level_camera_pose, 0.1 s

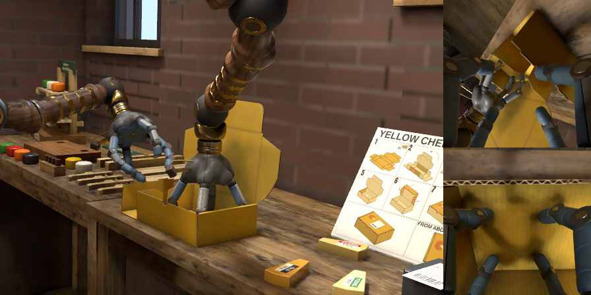R -22 432 1477, -1 100 1, 12 -1 99, 100, tips 0 -62 178, 58 0 178, 0 58 178, -60 -1 177. L -185 325 1648, 47 65 -60, -40 76 51, 92, tips 0 51 176, 61 0 179, 0 -61 179, -61 0 179. Base. Camera 452, 1 16 99, 100 -4 0
R495608619499600501512499599100t500500500i500500500m500500500r500500500 L454581662547565440460576551092t500500500i500500500m500500500r500500500 B500500500

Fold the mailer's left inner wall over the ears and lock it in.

R494612619497600505511496599102t500501501i502500500m500502500r500501502 L452587663548563439461577550155t500556498i515500500m500485500r485500500
